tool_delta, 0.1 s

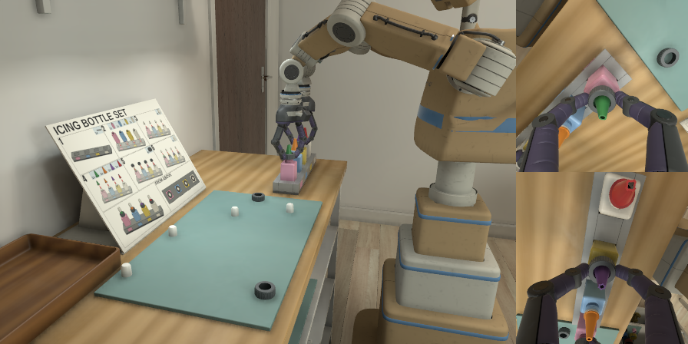R 138 314 1323, 0 100 0, 99 0 -11, 28, tips 0 -22 146, 0 22 146. L 91 315 1153, 0 100 0, -84 0 -54, 28, tips 0 22 145, 0 -22 146. Base. Camera 425, 0 30 95, 100 0 0

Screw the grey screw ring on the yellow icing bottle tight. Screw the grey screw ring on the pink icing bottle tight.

R500500500500500554485t500519492i500473488 L500499501500500554485t500480492i500527489 B500500500
